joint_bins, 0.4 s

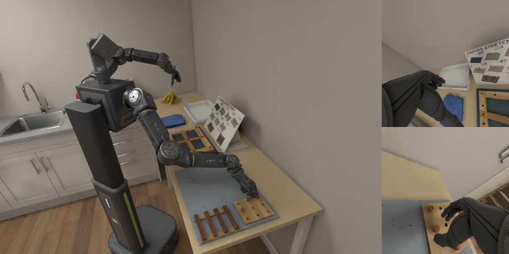R joints -37 43 43 69 24 -52 62, 137 -751 888, 1 1 -100, -6 -100 -1, 35, tips 13 15 104, 20 63 105, 5 63 105, -8 34 56, -18 33 50. L joints 122 1 -111 82 88 -69 82, 550 -92 1277, 0 0 -100, -100 0 0, 81, tips 13 10 103, 18 -89 104, 3 -90 105, -11 -90 102, -24 -88 86. Torso joints 885. Base. Camera -592 -925 1682, 73 48 -48, 50 -86 -8

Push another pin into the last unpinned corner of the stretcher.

131 128 125 124 127 131 128 102 128 131 128 128 125 128 128 126 128 128 128 128 128 128 128 128 128 128 128 128 128 128 255 128 128 128 128 128 128 128 128 128 128 128 128 128 128 128 128 128 128 128
